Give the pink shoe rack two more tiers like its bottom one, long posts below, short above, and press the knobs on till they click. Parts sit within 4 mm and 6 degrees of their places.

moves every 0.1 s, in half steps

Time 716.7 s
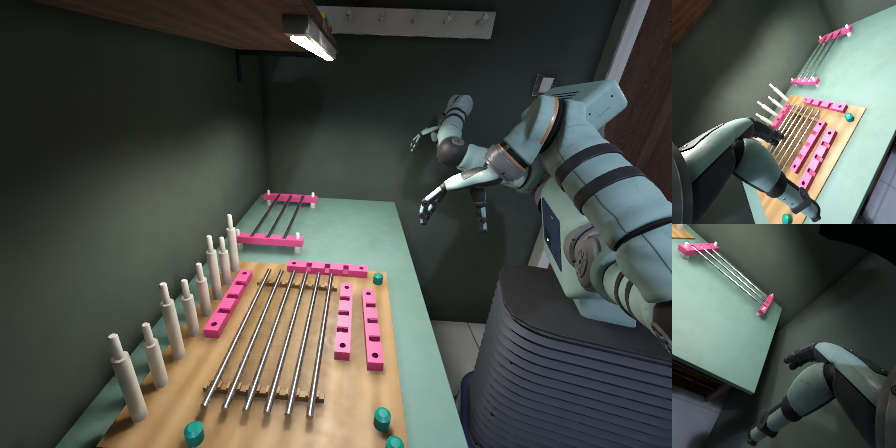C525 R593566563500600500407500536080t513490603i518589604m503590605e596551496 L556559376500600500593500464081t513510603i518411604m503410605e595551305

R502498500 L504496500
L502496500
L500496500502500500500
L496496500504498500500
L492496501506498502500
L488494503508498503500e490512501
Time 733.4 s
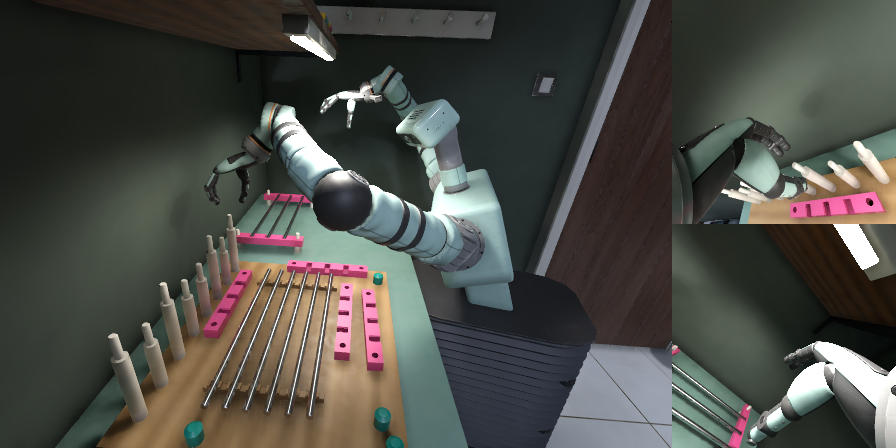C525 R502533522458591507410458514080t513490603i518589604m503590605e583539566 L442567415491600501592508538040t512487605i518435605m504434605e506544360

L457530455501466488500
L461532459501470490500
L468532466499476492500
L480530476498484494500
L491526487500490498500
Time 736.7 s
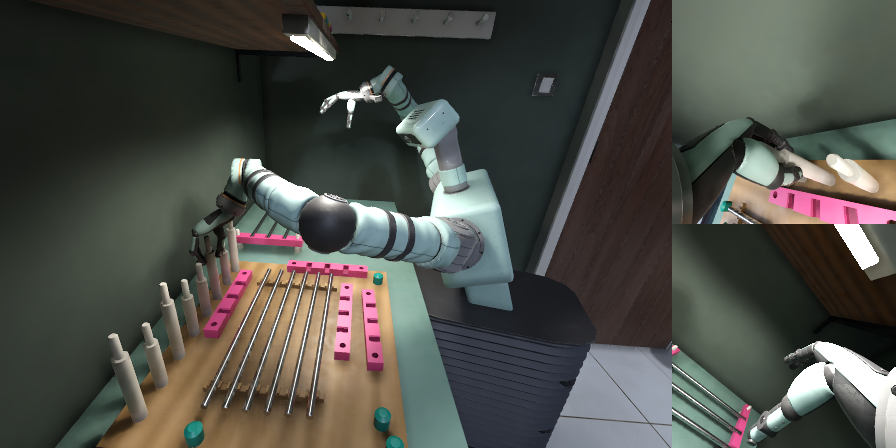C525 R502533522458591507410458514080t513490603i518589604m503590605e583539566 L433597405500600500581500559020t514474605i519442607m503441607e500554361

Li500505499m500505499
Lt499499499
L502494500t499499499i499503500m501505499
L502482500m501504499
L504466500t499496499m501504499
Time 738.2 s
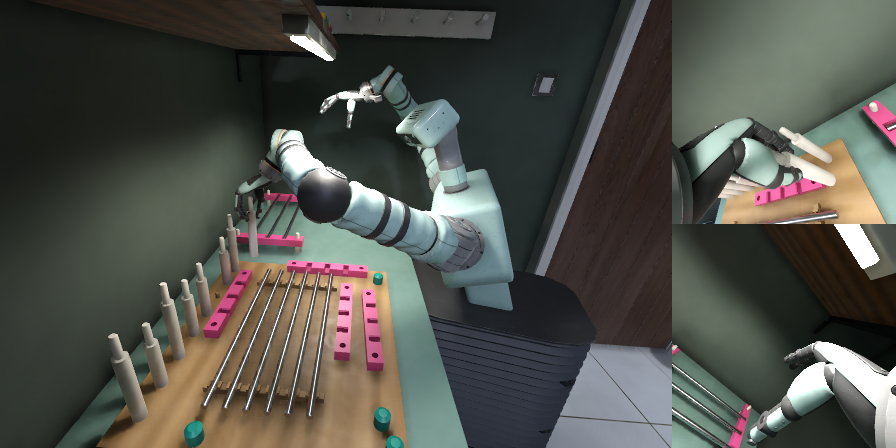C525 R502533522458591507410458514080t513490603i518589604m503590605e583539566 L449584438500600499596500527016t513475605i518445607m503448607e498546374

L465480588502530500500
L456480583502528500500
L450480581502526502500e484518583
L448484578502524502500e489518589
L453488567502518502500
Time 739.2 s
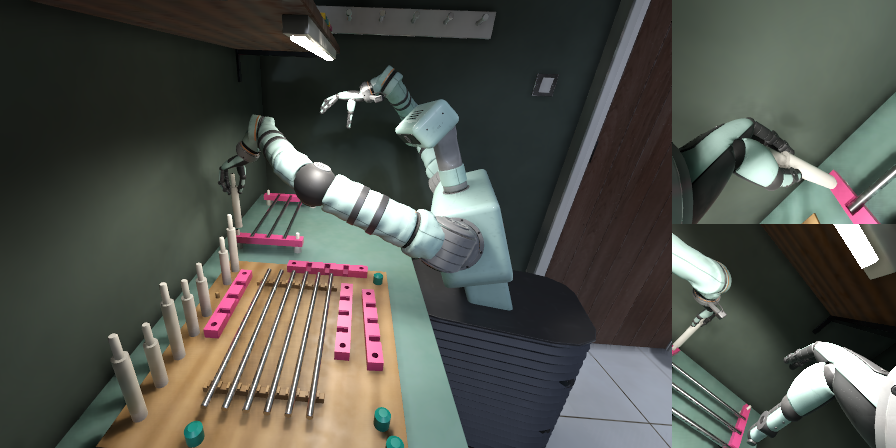C525 R502533522458591507410458514080t513490603i518589604m503590605e583540566 L428580472500600500600500493016t512475605i518445607m503448607e493553409

hold
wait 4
L502498496
hold
hold
L504496496
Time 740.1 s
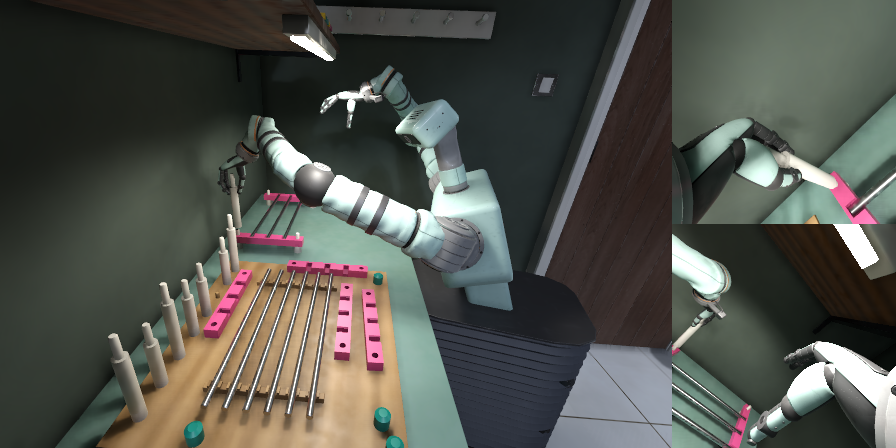C525 R502533522458591507410458514080t513490603i518589604m503590605e583540566 L428581471500600500600500493016t512475605i518445607m503448607e493553408

hold
hold
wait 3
L502502496
L504506494502500502500
L504506494502500504500
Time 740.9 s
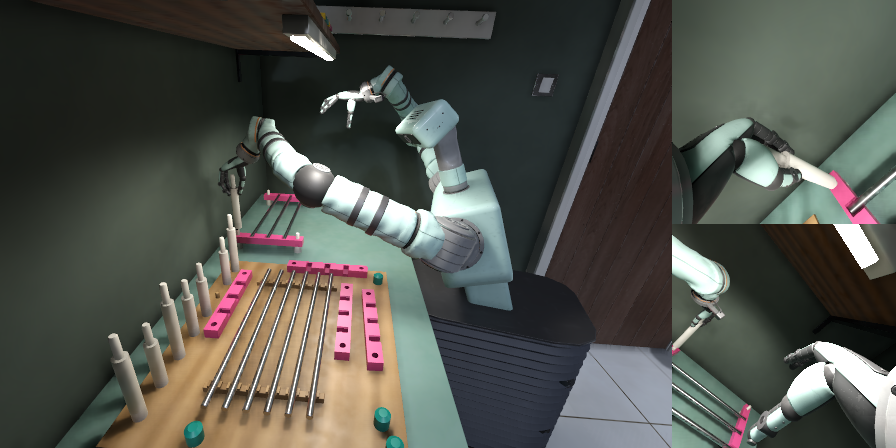C525 R502533523458591507410458514080t513490603i518589604m503590605e583540566 L429581471499600500600501493016t512475605i518445607m503448607e493554407

L502502494
L502502496
L502506498
L502508498
L502510498
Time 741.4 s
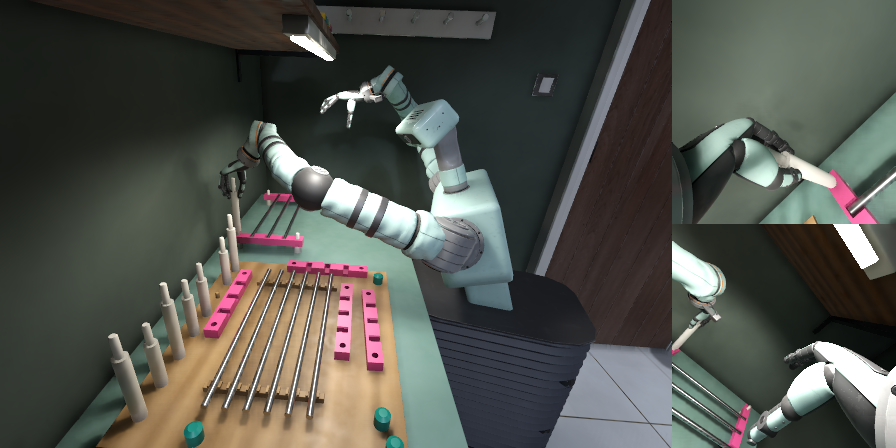C525 R502533522458591507410458514080t513490603i518589604m503590605e583540566 L428584471498600501600502493016t512475605i518445607m503448607e492555405

L504512496
L504512496
L502510498
L502506498
L502502498
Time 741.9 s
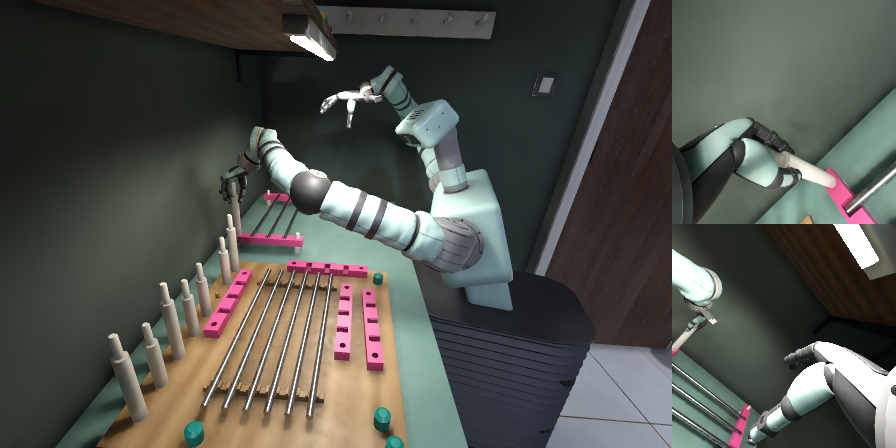C525 R502533522458591507410458514080t513490603i518589604m503590605e583540566 L429587471498600501600502493016t512475605i518445607m503448607e491556404

hold
hold
Lt498505500i500496500m500497500
Lt498509500
Lt499509501i499497500
Lt499509500i500496500m500497499
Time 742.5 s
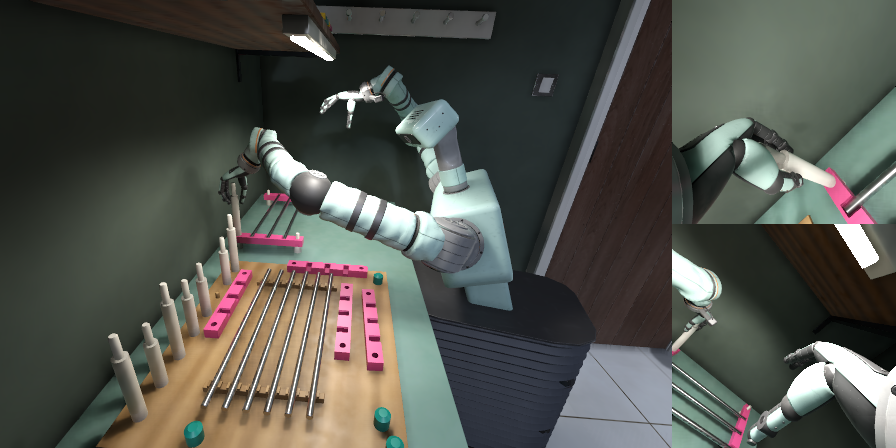C525 R502533522458591507410458514080t513490603i518589604m503590605e583540566 L428588471498600501600502493026t510482605i518442607m503445607e491557404

Lt499508500m500497500
Lm501497499
Lt499505499i500497499m501497499
Lt499502499m500497499
Li500497499m500497499
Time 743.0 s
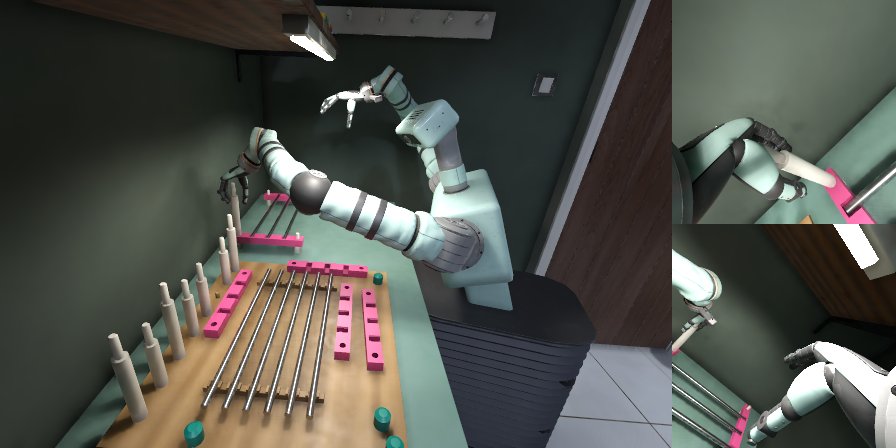C525 R502533522458591507410458514080t513490603i518589604m503590605e583540566 L428588471498600501600502493038t509490605i518438606m504441606e491556404

Lt500499499m500497499
Li500497500m500496500
Li500497499m500496500
L502496496t504498500i500498499m500496500
L501494486
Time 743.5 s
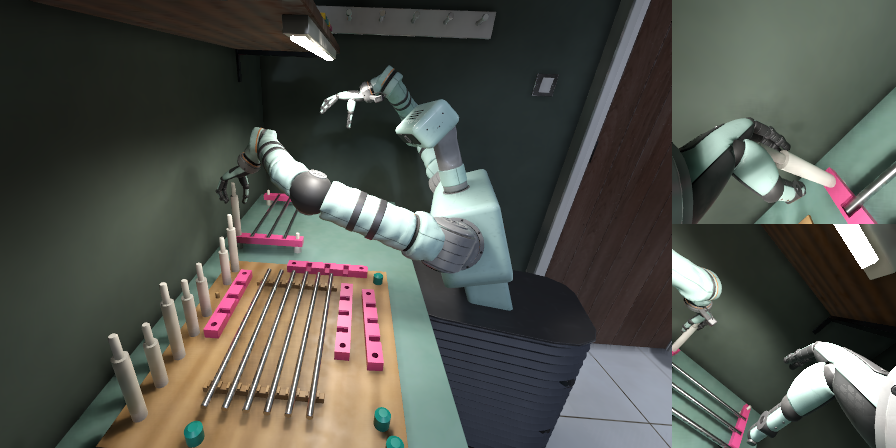C525 R502533522458591507410458514080t513490603i518589604m503590605e583540566 L428588471498600501600502493041t510489604i518434605m504436605e491556404

L502490472
L501486458
L498482448500498500500
L500474448500490500500
L502464452500482500500
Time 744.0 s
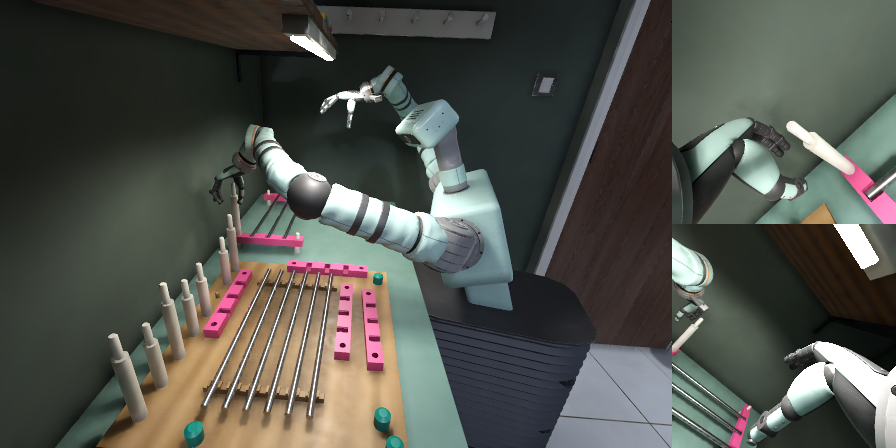C525 R502533522458591507410458514080t513490603i518589604m503590605e583540566 L428584460498600501600503497041t513488604i518434605m504434605e491555395

L503462466500480498500
L504464478500480498500
L503468482498482498500
L503472484498486500500
L505482490500492500500
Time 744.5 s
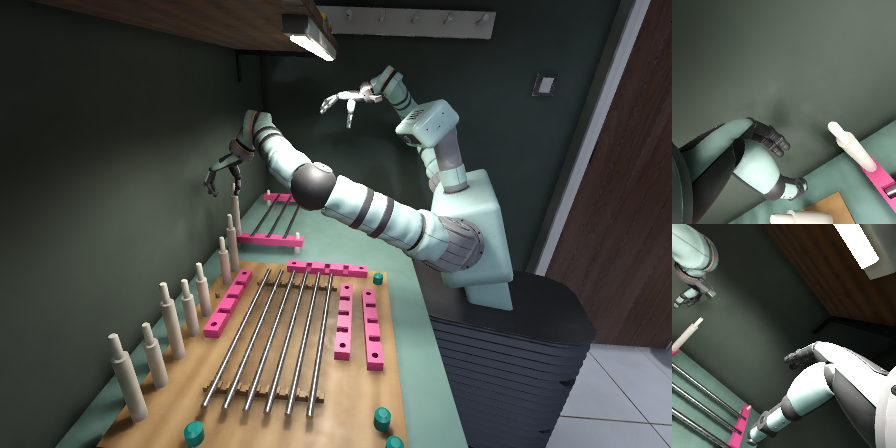C525 R502533522458591507410458514080t513490603i518589604m503590605e583540566 L428575453499600500599501514041t513488604i518434605m504434605e493549395

hold
hold
hold
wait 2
L502496500
hold
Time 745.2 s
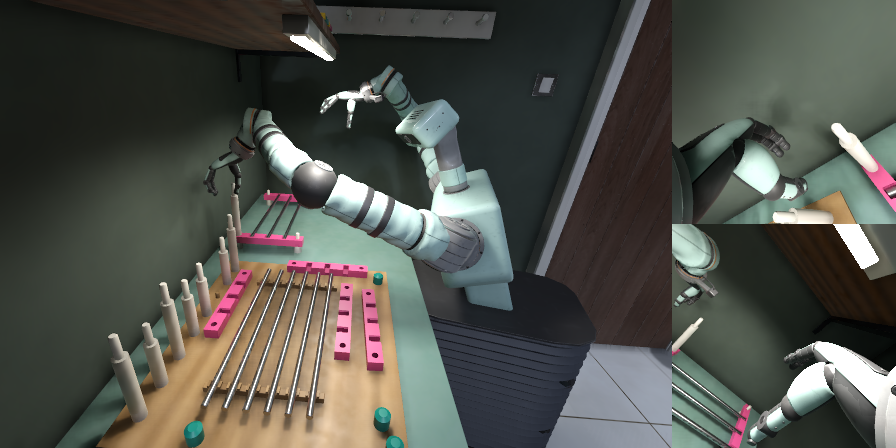C525 R502533522458591507410458514080t513490603i518589604m503590605e583540566 L428575453499600500599501515041t513488604i518434605m504434605e493549395

hold
L502498498
hold
B500500501
B501501510
B504502527
B506503544
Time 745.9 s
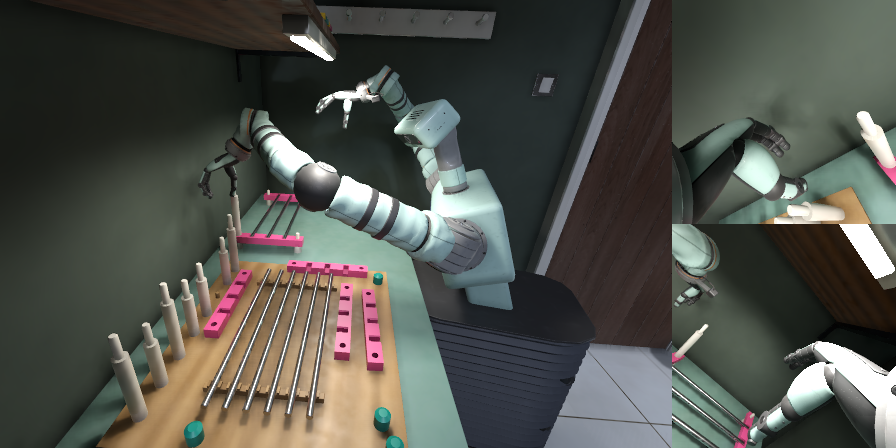C525 R497533516458591504410457509080t513490603i518589604m503590605e578540565 L427574443499600500598501520041t513488604i518434605m504434605e494549390

B507503555
B508504558
B507504555
B506503546
B504502530
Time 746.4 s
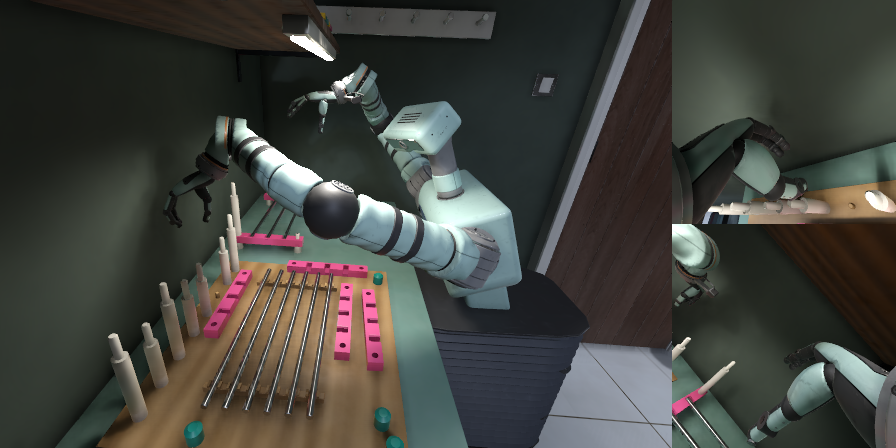C525 R479533489458591496410458491080t513490603i518589604m503590605e548540553 L425575403499600500592501539041t513488604i518434605m504434605e502549366

B501501512
hold
hold
hold
hold
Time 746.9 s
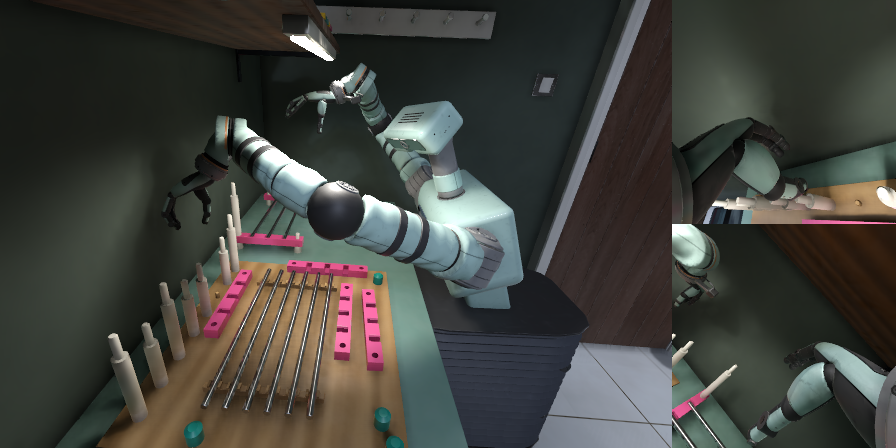C525 R479533489458591496410458490080t513490603i518589604m503590605e546540552 L426574402499600500592501540041t513488604i518434605m504434605e503549363

hold
hold
hold
L504498476
L504500452500498500500
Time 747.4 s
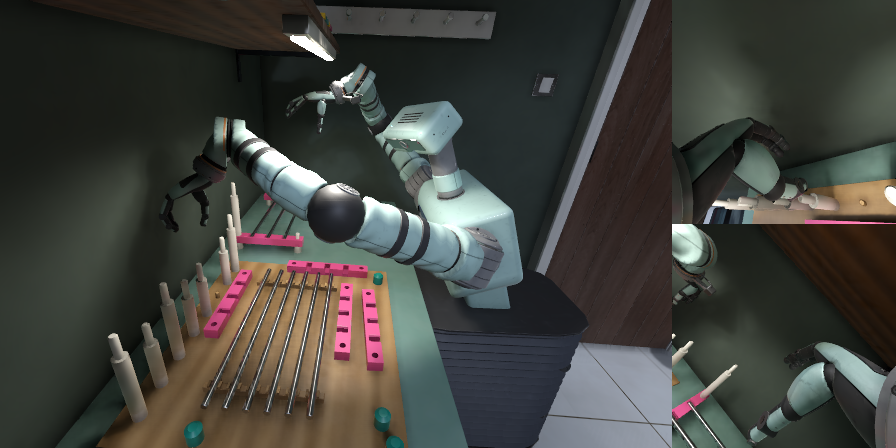C525 R479533489458591496410458490080t513490603i518589604m503590605e546540552 L426575399499600500591501540041t513488604i518434605m504434605e504549362

L503500430500494500500
L502500416500494500500
L503500406500492500500
L504498398500490498500
L504498396500490498500
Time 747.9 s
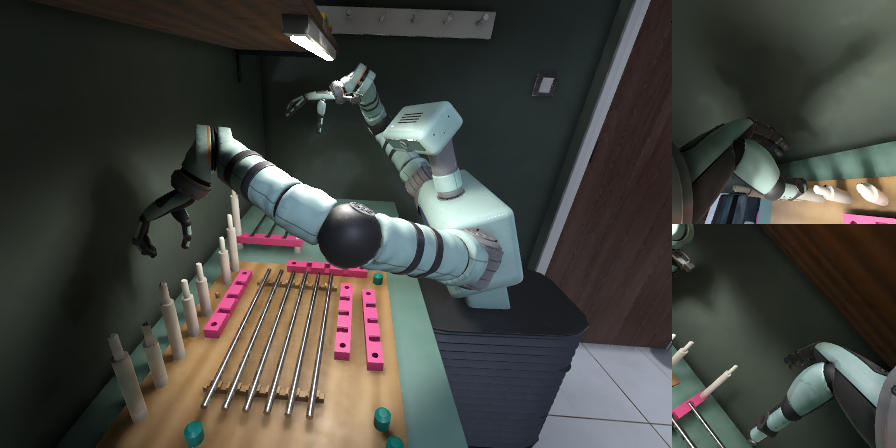C525 R479533488458591496410458490080t513490603i518589604m503590605e546540552 L426576374500600500588500547041t513488604i518434605m504434605e508552348

L504496396500490500500
L504494396500488500500
L502492398498488500500
L502492398498490500500
L503496400500492500500
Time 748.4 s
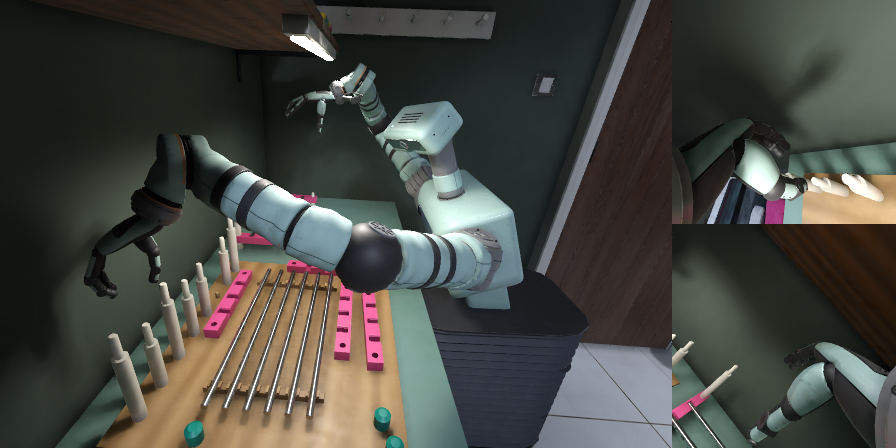C525 R479533488458591496410458490080t513490603i518589604m503590605e546540552 L426575345500600500583500556041t513488604i518434605m504434605e514554337

L504500414500494500500e509502487
L503504432498494500500e507506492
L503510456e500510494
L504514476
L503508490
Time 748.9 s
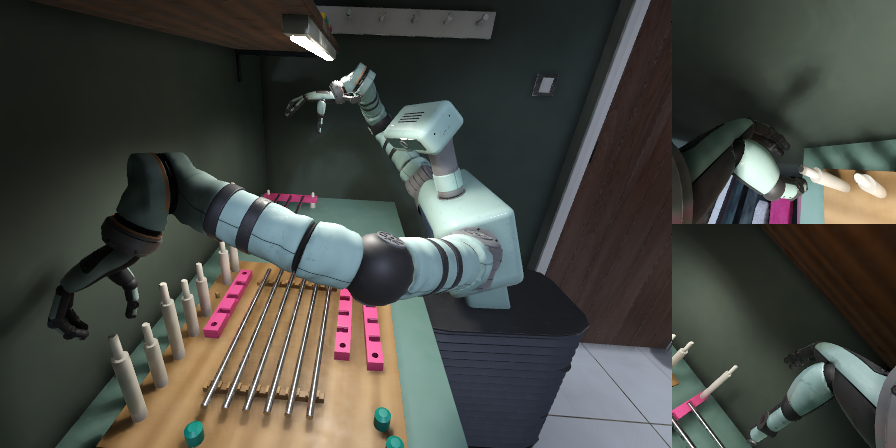C525 R479533488458591496410458490080t513490603i518589604m503590605e546539552 L426578330500600500581500558041t513488604i518434605m504434605e517556333

hold
L504496502500498500500
L504496502
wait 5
L504496502
hold
hold
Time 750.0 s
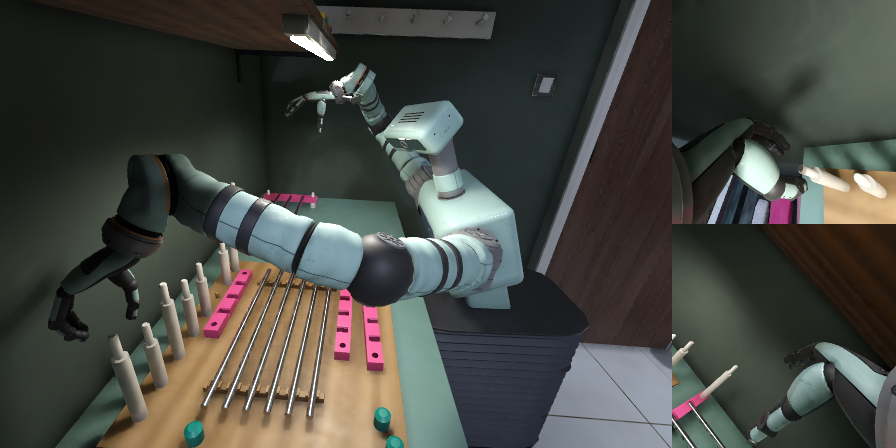C525 R479533488458591496410458490080t513490603i518589604m503590605e546539552 L426578330500600500581500559041t513488604i518434605m504434605e517556333

L504512502
L502528502
L502544500
L504552500
L504552500
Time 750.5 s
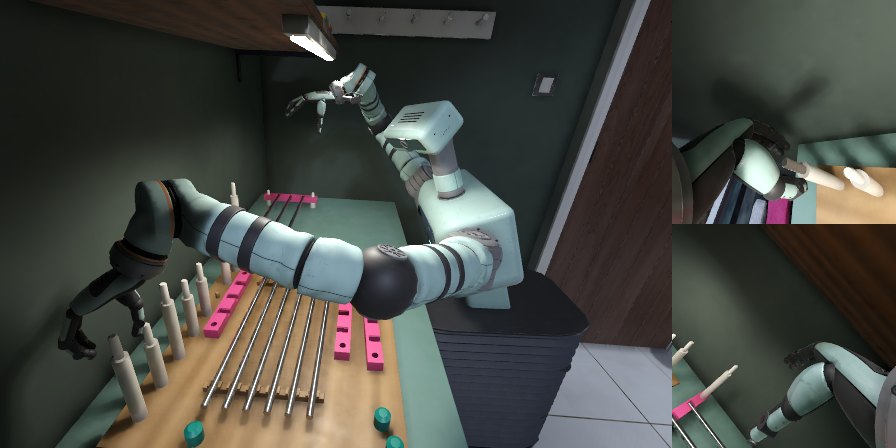C525 R479533488458591496410458490080t513490603i518589604m503590605e546539552 L426588331500600500581500559041t513488604i518434605m504434605e518559330

L504546500500502500500
L504536502
L502522502
L502508500
hold
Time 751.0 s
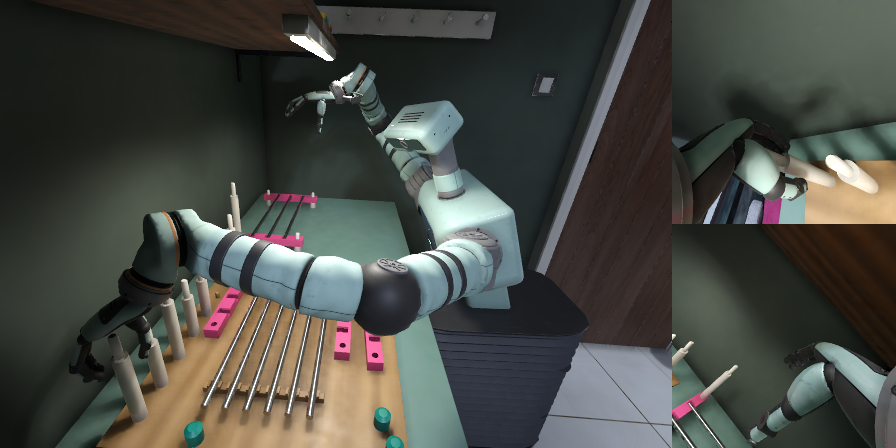C525 R479533488458591496410458490080t513490603i518589604m503590605e546539552 L426597331500600500581500558041t513488604i518434605m504434605e519563328

hold
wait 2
Lt500494501i500503501m499503501
Li501503501
Lt500494501
Lt501493500i501503501m500503501
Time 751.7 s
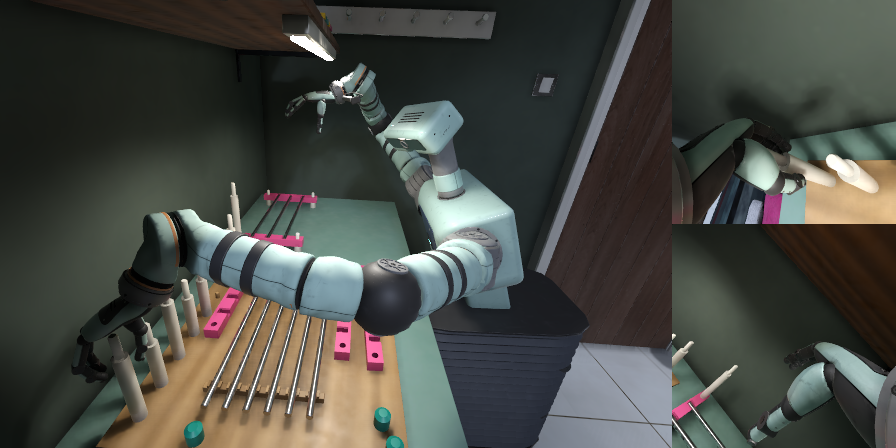C525 R479533488458591496410458490080t513490603i518589604m503590605e546539552 L426597331500600500581500558032t513482605i519437606m503437606e519563328

Lt501492500m500503501
Lt501493500i500503501
Lm500503501
Li500503500m500503500
Li499504500m500504500
Li499505500m500504500
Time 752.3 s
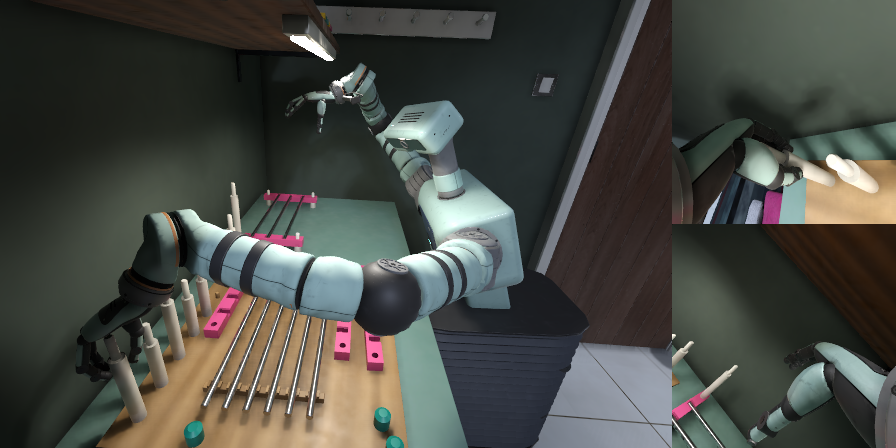C525 R479533488458591496410458490080t513490603i518589604m503590605e546539552 L426597331500600500581500558020t514474605i519441607m503442607e519563328

Li499504500m500504500
Li500506499m501505499
Li500506499m501505499
L502482502t499501499m501506498
L506466502i500504499m500506498
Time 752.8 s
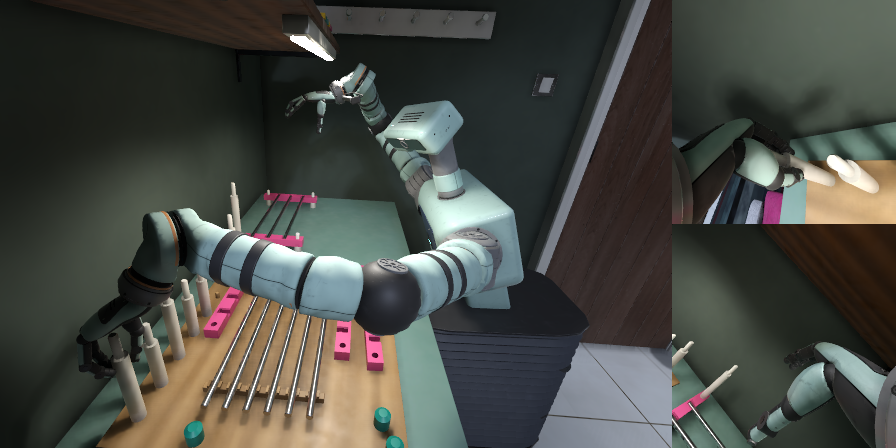C525 R479533488458591496410458490080t513490603i518589604m503590605e546539552 L426596331500600500581500558017t514477605i518447607m504448607e519562328

L520454507500504502500t498499499
L537452515500508500500t499495499
L562470533500514500500t499491499m500502499
L578490552500520500500
L575498568500524498500
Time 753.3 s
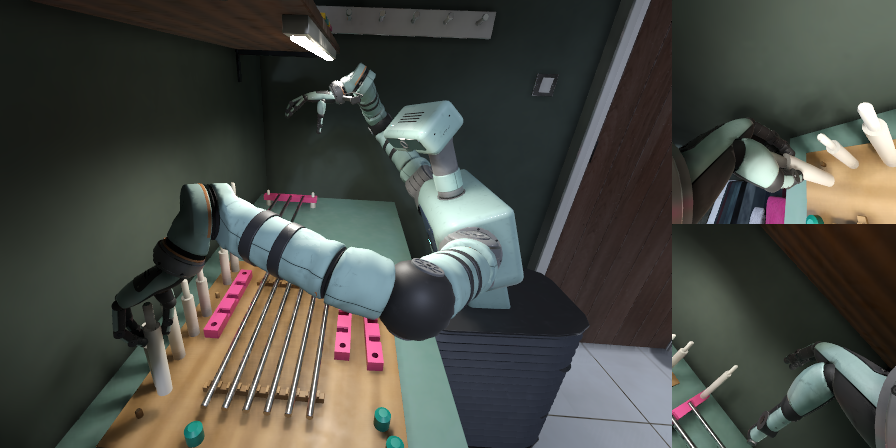C525 R479533488458591496410458490080t513490603i518589604m503590605e546539552 L439588338499600499587501550016t513477605i519448606m503449606e528559322

L562500581502526498500t499495499
L547500594502528498500t500493498e508490499
L535498601500532498500t500491498
L527494602500534498500t500490497
L523490602502534498500t500488497
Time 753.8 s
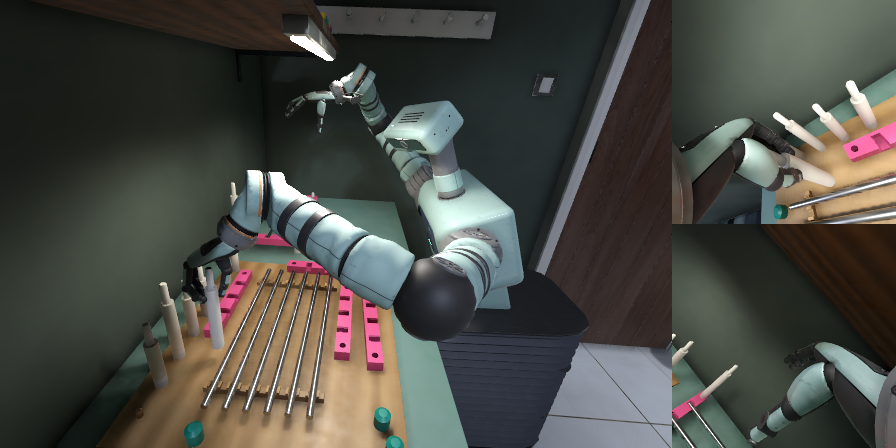C525 R479533488458591496410458490080t513490603i518589604m503590605e546539552 L450588363499600499597501524016t513476605i519447607m503448606e530557321

L521490602502534498500
L521488602502536500500
L519488600502536500500
L519488598502536500500
L519488594500536500500
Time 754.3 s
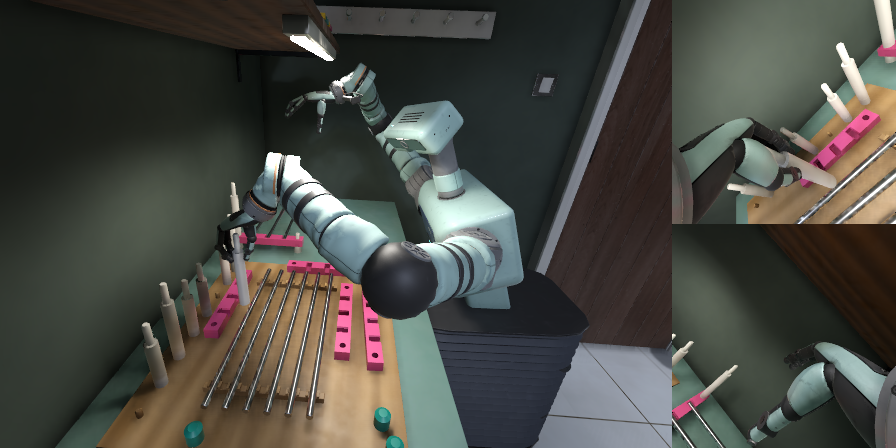C525 R479533488458591496410458490080t513490603i518589604m503590605e546539552 L455586391500600500599500490015t513474605i519446607m503447607e521556328

L521486594500536500500e465494540
L523486594502536500500e467492542
L525486596502536500500
L527486596502534500500
L531486597502534500500
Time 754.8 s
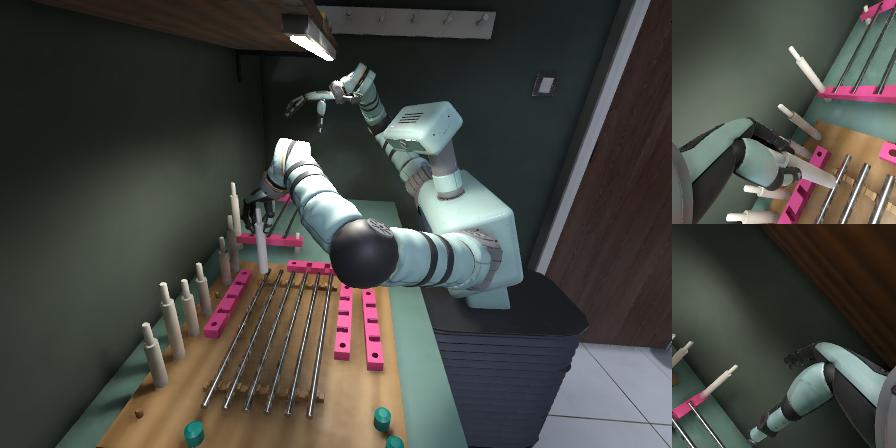C525 R479533488458591496410458490080t513490603i518589604m503590605e546540552 L460583418500600500590500457015t513474605i519446607m503447607e512554340

L531486597500534500500
L531486597500532500500
L533488597502532500500
L533486595502530500500
L535488595502526500500
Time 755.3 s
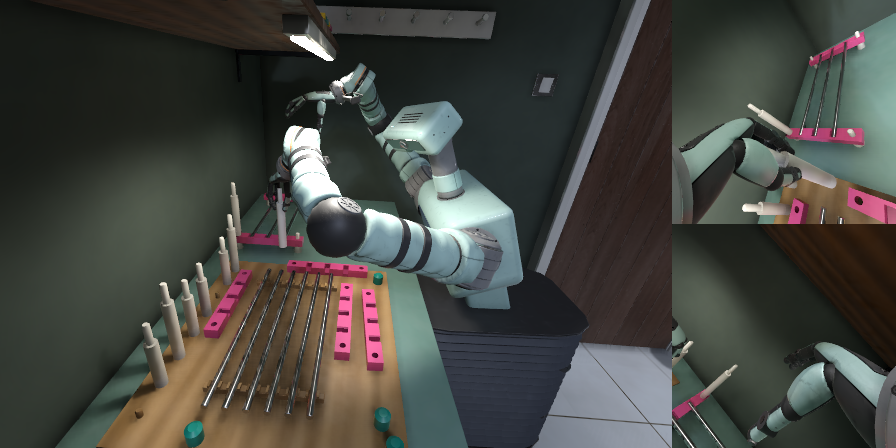C525 R479533488458591496410458490080t513490603i518589604m503590605e546540552 L468580445500600500572500431015t513474605i519446607m503447607e503553359

L535490593502524500500
L530494580502520500500
L525496564502514500500
L519502544500508500500
L514504527500506500500
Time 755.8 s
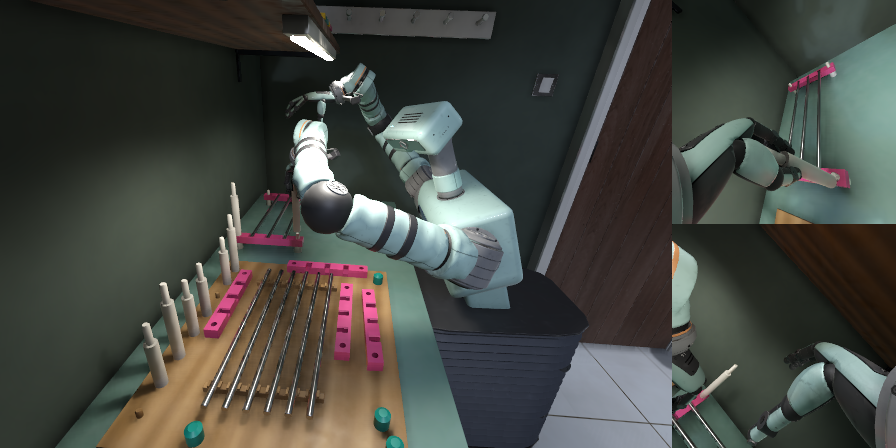C525 R479533489458591496410458490080t513490603i518589604m503590605e546540552 L475580466500600500560499420015t513474605i519446607m503447607e500552375

L509502513
L504498502502500502500
hold
hold
hold
hold
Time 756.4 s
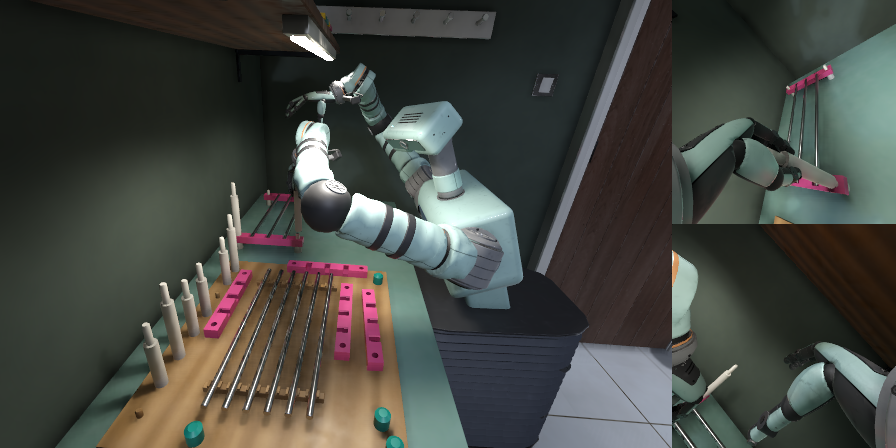C525 R479533489458591496410458490080t513490603i518589604m503590605e546540552 L476580468500600500559500419015t513474605i519446607m503447607e500553377

L500498496
L500498494
hold
L502496496
hold
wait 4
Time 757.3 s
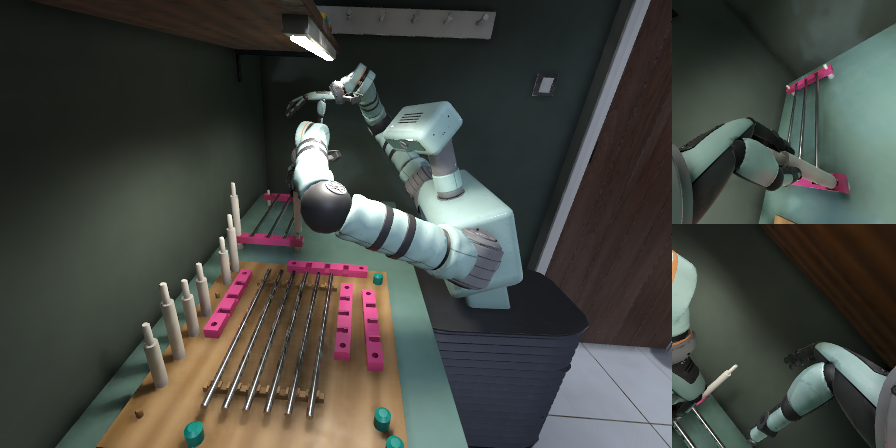C525 R479533489458591496410458490080t513490603i518589604m503590605e546540552 L476580467500600500559500419015t513474605i519446607m503447607e500553376

L502502498502500500500
L502506498504500500500
L500504498
L500502498502500502500
L502504498
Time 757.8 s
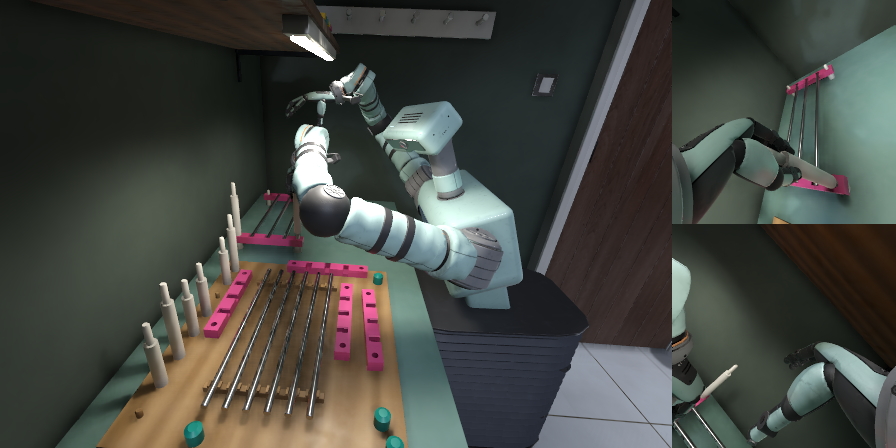C525 R479533488458591496410458490080t513490603i518589604m503590605e546540552 L476582467499600502559502419015t513474605i519446607m503447607e499554375

L502506498
L502508498
L502510498
L502512498
L504512498
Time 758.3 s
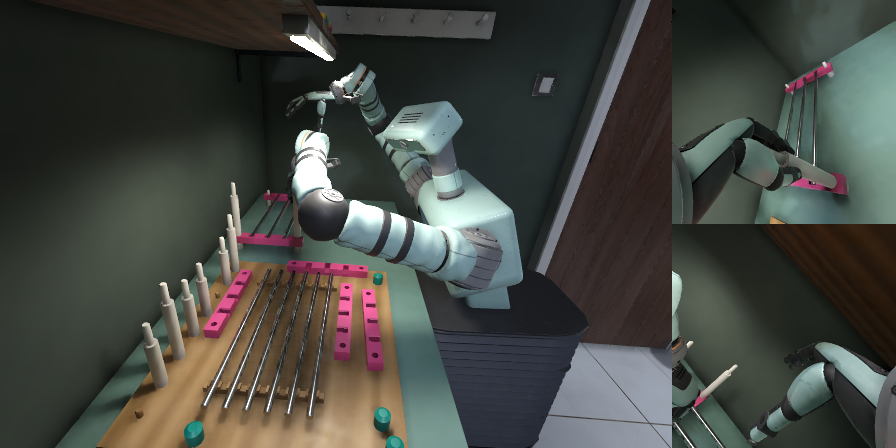C525 R479533489458591496410458490080t513490603i518589604m503590605e546540552 L476586467499600502559502419015t513474605i519446607m503447607e499556375

L502508498
L502506498
hold
hold
hold
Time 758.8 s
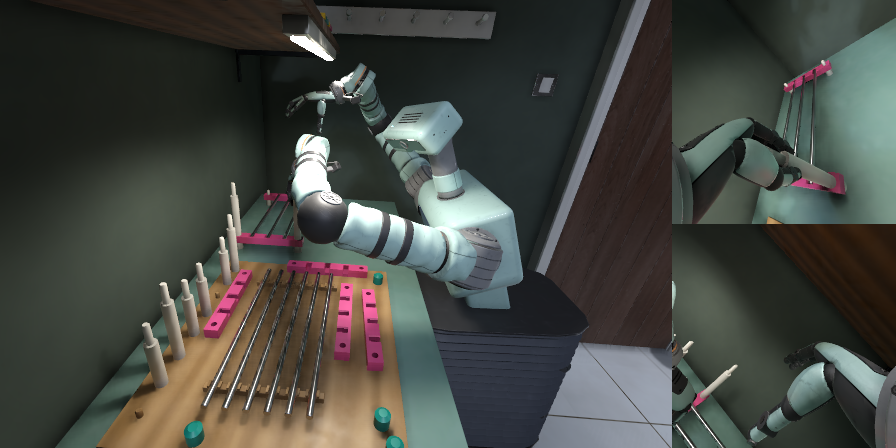C525 R479533489458591496410458490080t513490603i518589604m503590605e546540552 L476587467499600502559503419015t513474605i519446607m503447607e498557375

Lt498507500i500497500m500497499
Lt498509501i499497500
Lt499509501
Lt499509500i499497500m500496500
Lt498507500i500497500
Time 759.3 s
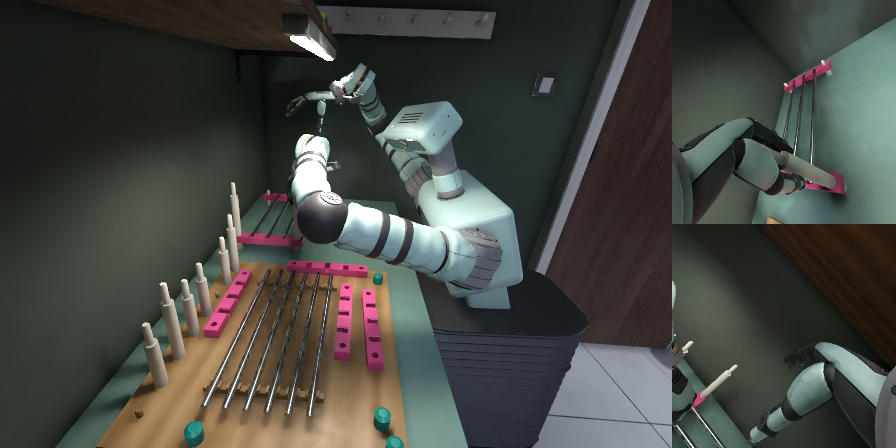C525 R479533489458591496410458490080t513490603i518589604m503590605e546540552 L476588467499600502559502419027t511483605i518443607m503443606e498557375

Lt498506500m501497500
Lt498505499i500497499m501497499
Lt499503499m500497499
Li500497499m500497499
Lm500496500
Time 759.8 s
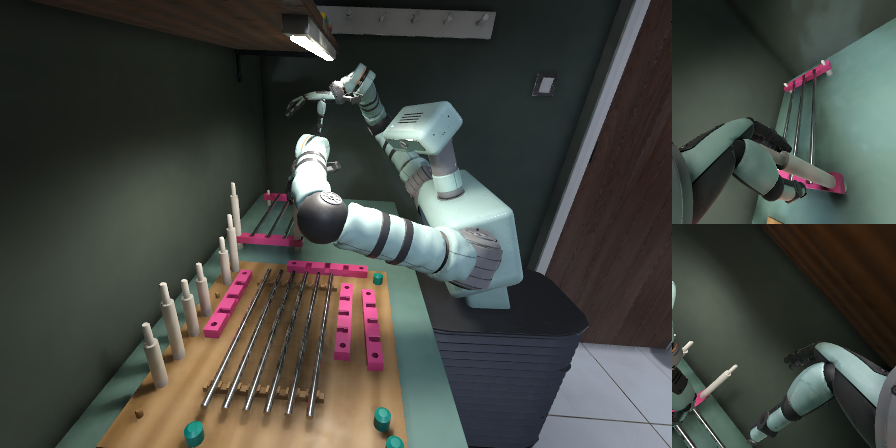C525 R479533489458591496410458490080t513490603i518589604m503590605e546540552 L476587467499600502559502419039t509490604i518438606m503438605e498557375

Li500497500m500495501
Li500496500
Rt500502501i500498501m500497500 L500496496m500497500
Rt500508501i500492501m500492500 L491494489i500497500
Rt500511501i500489501m500488500 L477490480
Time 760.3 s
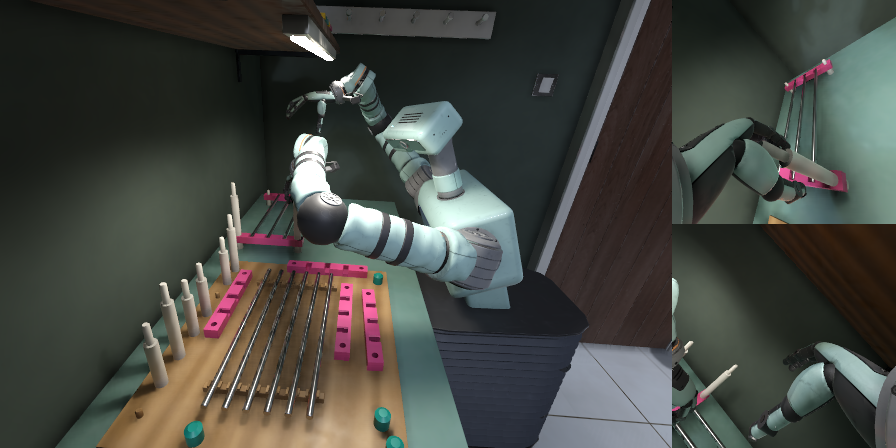C525 R479533489458591496410458490080t513492604i518586605m503587605e546540552 L475587466499600502559502419044t509490604i518434606m504434605e498557374

Rt500512500i500488500m500488500 L462484469
R500498496t500512500i500489500m500488500 L455478459
R491508483500500498500t500512500i500489500m500488500 L464462443504492504500
R478522468500498496500t500506500i500497500m500498500 L479446430505484508500
R467532453502496494500t501521498i500487499m500494499 L500436424507480511500
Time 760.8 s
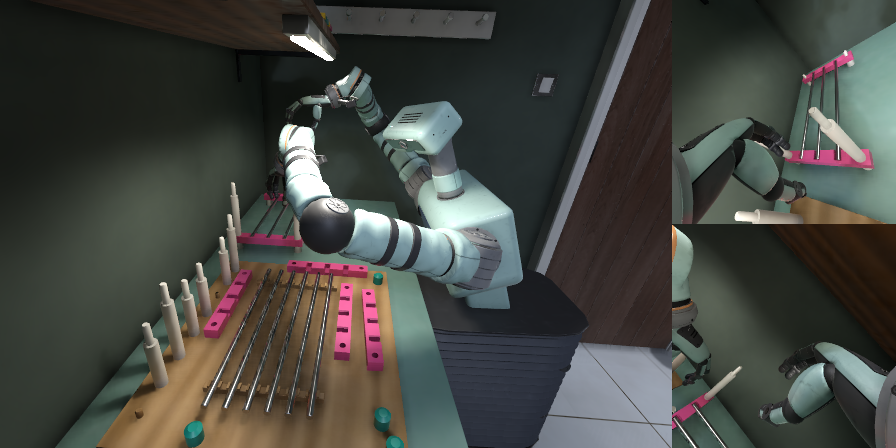C525 R475537484460592496409460489047t513510604i518570605m504570605e543540550 L465577451495600505565507425044t509490604i518433606m504433605e500556364

R458540445503496490500t500503500i500497500m500496500 L514432425507478511500
R452546438503496486500t500512498i500491499m500494499 L518432425507474513500
R449548434503494486500t499494500i500502500m500498500 L519432427509472515500t500499500
R445550434501492484500 L519434429509472515500
R445548434501492484500 L519434431509472513500
